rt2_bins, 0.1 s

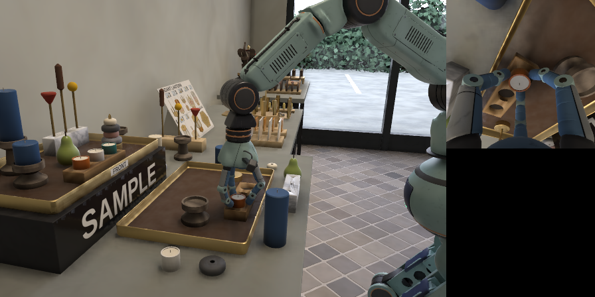R 426 389 53, 0 1 -100, 96 26 0, 37, tips 0 -28 146, 22 12 146, -22 12 146. Base. Camera 74 1124 428, 45 -84 -29, -88 -47 1

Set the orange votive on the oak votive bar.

0 128 128 128 128 128 128 179 128 128 129 129 129 128 127 129 128 128 128 128
